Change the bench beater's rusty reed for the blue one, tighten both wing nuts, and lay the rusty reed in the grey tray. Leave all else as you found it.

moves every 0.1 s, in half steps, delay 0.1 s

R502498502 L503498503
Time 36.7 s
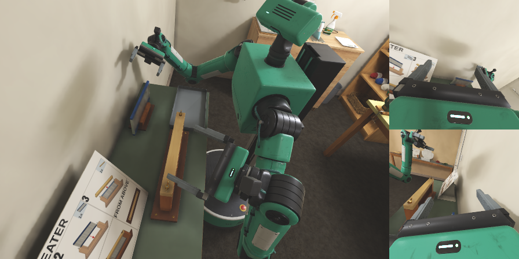C547 R461615437489507401409460508110e520677531 L501589316413507549541457580110e570675287

hold
B498503500
B496505500
B496507500
B496507500
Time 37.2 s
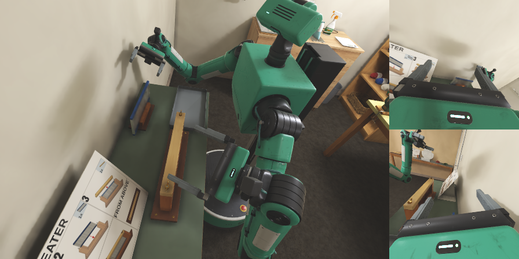C547 R461615437489507401409460508110e520677530 L502589315413507548541457580110e570675286

B495506500
R502500502 L500498502 B496505500
hold
hold
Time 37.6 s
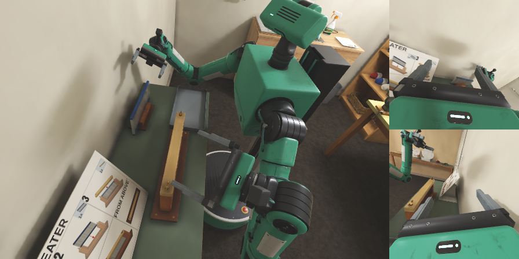C547 R463615433489507401409460507110e522677528 L504589312413507548541457580110e572675284

hold
B499501500
hold
B499501500
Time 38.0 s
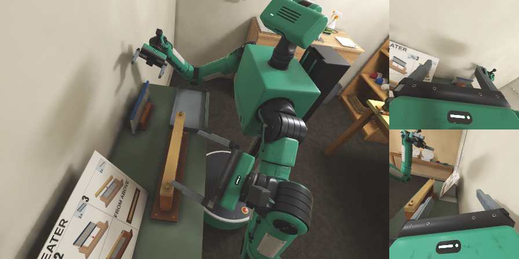C547 R464616433489507401409460508110e523677527 L504589312413507548541457580110e572675283

B499502500
hold
B499502500
B498502500
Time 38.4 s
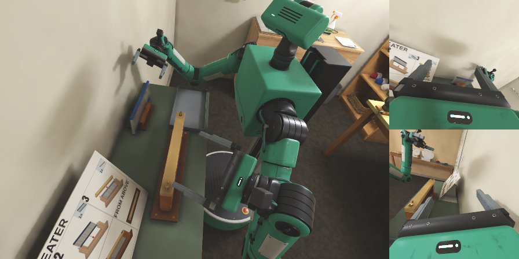C547 R464615432489507401409460508110e523677527 L505589311413507549541457580110e573675283

B498503500
B498503500
B498503500
B498503500
